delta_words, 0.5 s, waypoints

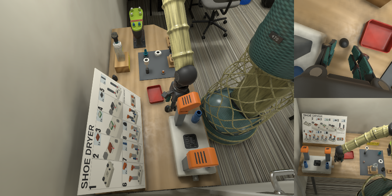R 85 695 363, -16 99 -4, -16 1 99, 47. Base. Camera 754, -6 86 50, 100 7 0

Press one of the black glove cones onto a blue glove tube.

R left 4 down 34 near 1 cw 1 close 26 B500500500
